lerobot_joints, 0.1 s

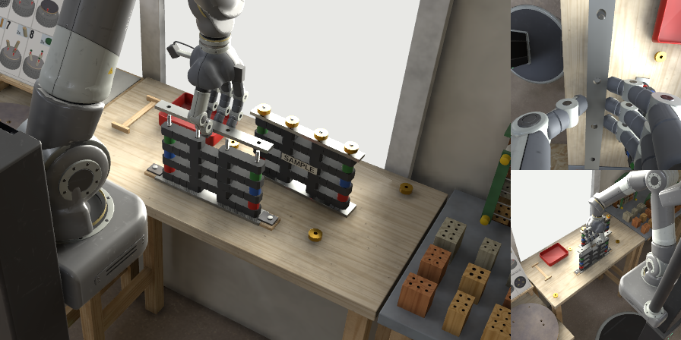R joints 17 17 23 123 -23 48 -4, 490 30 1045, 0 0 -100, 100 7 0, 21, tips 0 -23 176, 30 21 178, 0 21 178, -30 21 178. Torso joints 847. Base. Camera -554 -716 1975, 66 40 -63, 56 -83 6
{"j1.pos": 17.0, "j2.pos": 17.3, "j3.pos": 23.3, "j4.pos": 123.3, "j5.pos": -22.6, "j6.pos": 47.9, "j7.pos": -3.7, "grip.pos": 14, "thumb_x.pos": 0.0, "thumb_y.pos": -23.0, "thumb_z.pos": 175.6, "index_x.pos": 30.3, "index_y.pos": 21.2, "index_z.pos": 177.9, "middle_x.pos": 0.0, "middle_y.pos": 21.3, "middle_z.pos": 177.7, "ring_x.pos": -30.3, "ring_y.pos": 21.0, "ring_z.pos": 177.9, "t1.pos": 847.1, "forward.pos": 0.0, "left.pos": 0.0, "turn_left.pos": 0.0}

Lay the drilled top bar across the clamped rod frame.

{"j1.pos": 17.0, "j2.pos": 17.3, "j3.pos": 23.2, "j4.pos": 123.4, "j5.pos": -22.6, "j6.pos": 47.8, "j7.pos": -3.6, "grip.pos": 4, "thumb_x.pos": 0.0, "thumb_y.pos": -10.0, "thumb_z.pos": 170.6, "index_x.pos": 30.3, "index_y.pos": 13.2, "index_z.pos": 175.0, "middle_x.pos": 0.0, "middle_y.pos": 14.3, "middle_z.pos": 175.6, "ring_x.pos": -30.3, "ring_y.pos": 13.1, "ring_z.pos": 175.1, "t1.pos": 847.2, "forward.pos": 0.0, "left.pos": 0.0, "turn_left.pos": 0.0}
